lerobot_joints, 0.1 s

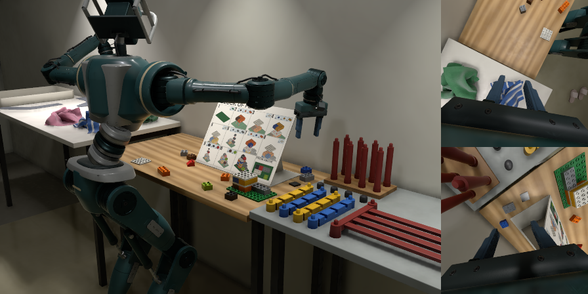R joints 90 66 -86 71 -84 90 -63, 505 -464 188, 4 14 -99, -94 35 1, 67. L joints 98 102 -70 98 114 -113 -70, 285 501 322, 9 -33 -94, -97 -24 -1, 40. Torso joints 338. Base. Camera -785 -1367 584, 66 70 -28, 73 -69 -1
{"right_j1.pos": 90.2, "right_j2.pos": 65.6, "right_j3.pos": -86.4, "right_j4.pos": 71.4, "right_j5.pos": -83.6, "right_j6.pos": 90.4, "right_j7.pos": -63.2, "right_grip.pos": 61, "left_j1.pos": 98.2, "left_j2.pos": 101.8, "left_j3.pos": -69.6, "left_j4.pos": 98.5, "left_j5.pos": 114.0, "left_j6.pos": -112.6, "left_j7.pos": -69.7, "left_grip.pos": 37, "t1.pos": 338.5, "forward.pos": 0.0, "left.pos": 0.0, "turn_left.pos": 0.0}

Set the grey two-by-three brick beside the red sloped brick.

{"right_j1.pos": 86.9, "right_j2.pos": 62.6, "right_j3.pos": -86.5, "right_j4.pos": 68.1, "right_j5.pos": -83.6, "right_j6.pos": 86.0, "right_j7.pos": -61.6, "right_grip.pos": 61, "left_j1.pos": 98.2, "left_j2.pos": 101.8, "left_j3.pos": -69.6, "left_j4.pos": 98.5, "left_j5.pos": 114.0, "left_j6.pos": -112.6, "left_j7.pos": -69.7, "left_grip.pos": 37, "t1.pos": 338.4, "forward.pos": 0.0, "left.pos": 0.2, "turn_left.pos": 0.0}
